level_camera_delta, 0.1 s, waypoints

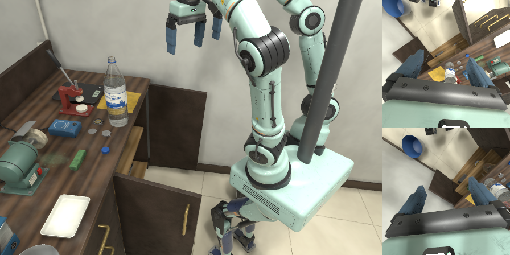R 154 329 954, 0 100 0, -76 0 -65, 94. L 7 309 760, 0 100 0, -76 0 -65, 94. Camera 1548, 5 63 77, 100 -8 0

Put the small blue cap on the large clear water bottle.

L500500500500500500494
